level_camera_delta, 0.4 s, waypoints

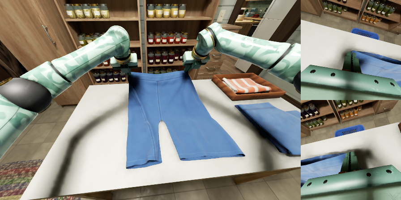R 206 260 532, -6 84 54, 99 0 10, 3. L -118 259 495, -4 84 54, 99 -1 10, 3. Base. Head -6 43. Camera 436, 0 68 73, 100 0 0

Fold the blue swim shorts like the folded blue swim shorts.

R500500500500500500498 L500500500500500500497 B514500500 E500500
